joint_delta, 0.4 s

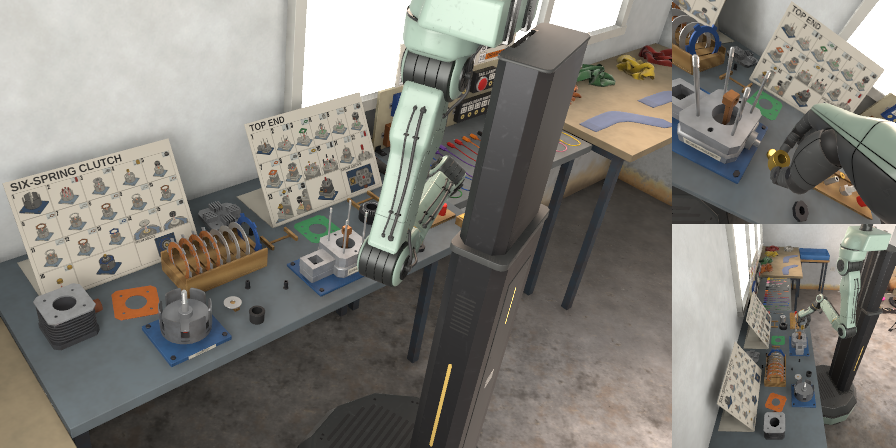R joints 86 -24 127 35 -91 -59, 224 -213 87, 3 9 -99, 94 -34 0, 14, tips 19 34 149, 20 79 150, 8 54 76, -13 50 68. Torso joints 704. Base. Camera -424 1201 1178, 41 -71 -58, -84 -54 8

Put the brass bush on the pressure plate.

R324585488446528680487t502513497i502489497m500501500r500500500 B500500500
